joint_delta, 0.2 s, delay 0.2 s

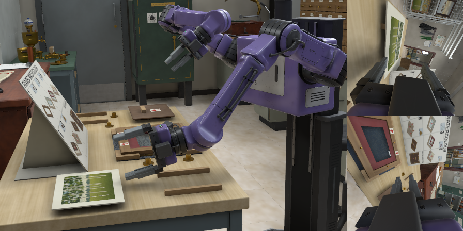R joints 125 35 88 128 -56 -131 63, 443 -104 235, 73 -25 -64, 61 -20 77, 22. L joints 120 11 1 75 147 -44 -54, 779 250 78, 93 -32 -21, 20 -7 98, 94. Torso joints 628. Camera 1196 1277 463, -46 -85 -25, -87 49 -4

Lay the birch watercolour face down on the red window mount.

R500500500500500500500500 L485496504493513495490500
